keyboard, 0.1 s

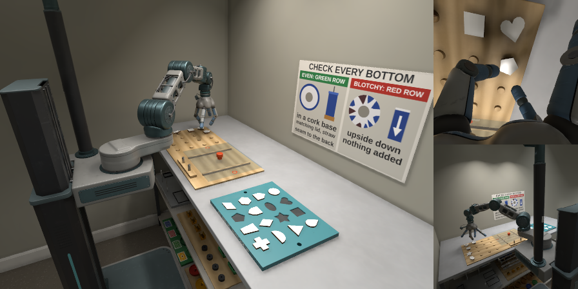R -70 475 1431, 0 100 -1, 99 0 -16, 37, tips 0 -28 158, 124 0 138, 0 28 158, -124 0 138. Base. Camera 558, -1 40 92, 100 1 0

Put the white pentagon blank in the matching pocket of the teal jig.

> a1 w1
